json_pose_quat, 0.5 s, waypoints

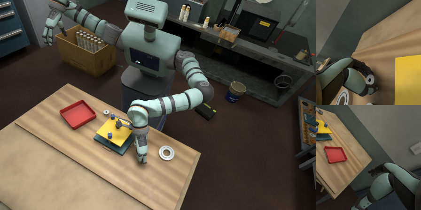R 438 -316 264, 0 0 -100, 100 0 0, 81, tips 13 -10 103, 18 89 104, 3 90 105. L 676 221 30, -1 0 -100, -74 -67 1, 25, tips 12 -21 105, 20 -58 105, 5 -59 105. Base. Camera 1004 312 740, -66 -13 -74, -36 92 16
{"right": {"position": [0.438, -0.316, 0.264], "rotation": [0.001, -0.707, -0.707, 0.001], "gripper": 0.081, "thumb": [0.013, -0.010, 0.103], "index": [0.018, 0.089, 0.104], "middle": [0.003, 0.090, 0.105]}, "left": {"position": [0.676, 0.221, 0.030], "rotation": [0.002, 0.913, -0.408, -0.003], "gripper": 0.025, "thumb": [0.012, -0.021, 0.105], "index": [0.020, -0.058, 0.105], "middle": [0.005, -0.059, 0.105]}, "base": [0.000, 0.000, 0.000]}

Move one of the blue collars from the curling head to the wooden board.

{"right": {"rotation": [0.001, -0.707, -0.707, 0.000]}, "left": {"position": [0.674, 0.219, 0.061], "rotation": [-0.001, 0.904, -0.427, 0.000], "gripper": 0.030, "thumb": [0.012, -0.018, 0.105], "index": [0.020, -0.060, 0.105], "middle": [0.005, -0.060, 0.105]}}
